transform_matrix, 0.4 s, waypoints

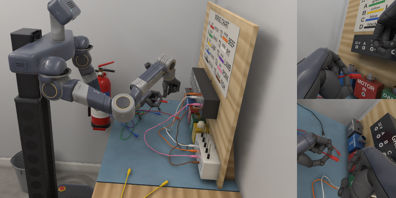R 564 38 217, -1 -3 -100, 39 92 -3, 10, tips 18 29 106, 18 65 107, 6 44 74, -10 41 66, -22 40 59. L 546 113 154, 95 8 -31, -13 -78 -61, 0, tips 17 -36 107, 19 -52 109, 7 -45 63, -10 -42 56, -22 -41 51. Base. Camera 468 -1260 786, 0 91 -41, 100 3 7
right matrix: -0.920 0.393 -0.013 0.564 0.393 0.919 -0.028 0.038 0.001 -0.031 -1.000 0.217; gripper: 0.010; thumb: 0.018 0.029 0.106; index: 0.018 0.065 0.107; middle: 0.006 0.044 0.074; ring: -0.010 0.041 0.066; little: -0.022 0.040 0.059
left matrix: 0.289 -0.131 0.948 0.546 -0.619 -0.781 0.081 0.113 0.730 -0.611 -0.307 0.154; gripper: 0.000; thumb: 0.017 -0.036 0.107; index: 0.019 -0.052 0.109; middle: 0.007 -0.045 0.063; ring: -0.010 -0.042 0.056; little: -0.022 -0.041 0.051
base: 0.000 0.000 0.000

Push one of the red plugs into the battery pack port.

right matrix: -0.920 0.392 -0.016 0.565 0.393 0.919 -0.030 0.008 0.003 -0.033 -0.999 0.229; thumb: 0.017 0.029 0.106; ring: -0.010 0.040 0.066; little: -0.021 0.039 0.060
left matrix: 0.325 -0.113 0.939 0.554 -0.510 -0.857 0.073 0.201 0.796 -0.503 -0.336 0.128; thumb: 0.020 -0.056 0.095; index: 0.023 -0.034 0.095; ring: -0.011 -0.042 0.056; little: -0.021 -0.041 0.052
